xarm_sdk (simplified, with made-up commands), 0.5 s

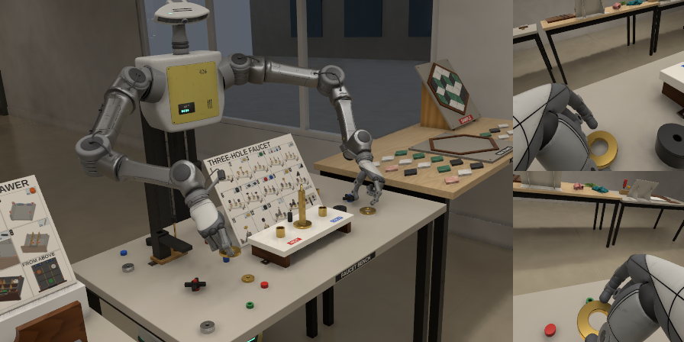R 796 -339 117, 22 36 -91, 86 -51 1, 28, tips 14 20 124, 16 80 124, 7 48 68, -11 46 60. L 682 323 39, 0 -43 -90, -100 0 0, 37, tips 13 -14 127, 16 -88 128, 7 -47 80, -11 -43 71. Base. Camera 1820 -1029 717, -76 58 -30, 62 78 -6
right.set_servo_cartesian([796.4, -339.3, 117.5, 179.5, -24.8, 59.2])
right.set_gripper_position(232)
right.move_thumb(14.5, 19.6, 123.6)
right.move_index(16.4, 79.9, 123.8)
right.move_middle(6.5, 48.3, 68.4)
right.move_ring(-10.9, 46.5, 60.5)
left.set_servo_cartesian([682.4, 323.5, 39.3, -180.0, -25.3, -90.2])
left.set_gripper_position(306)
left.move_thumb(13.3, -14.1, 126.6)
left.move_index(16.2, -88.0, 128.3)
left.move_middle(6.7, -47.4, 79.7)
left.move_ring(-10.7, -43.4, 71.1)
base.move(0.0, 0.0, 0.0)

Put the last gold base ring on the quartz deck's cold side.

right.set_servo_cartesian([763.7, -223.9, 123.1, 180.0, -24.7, 81.0])
right.set_gripper_position(109)
right.move_thumb(16.6, 49.6, 114.1)
right.move_index(21.7, 51.8, 111.5)
right.move_middle(6.5, 48.3, 67.8)
right.move_ring(-10.9, 46.5, 60.4)
left.set_servo_cartesian([682.6, 323.5, 39.2, -180.0, -25.2, -90.2])
left.set_gripper_position(305)
left.move_thumb(13.5, -14.2, 126.6)
left.move_middle(6.7, -47.4, 79.8)
left.move_ring(-11.3, -43.8, 70.7)
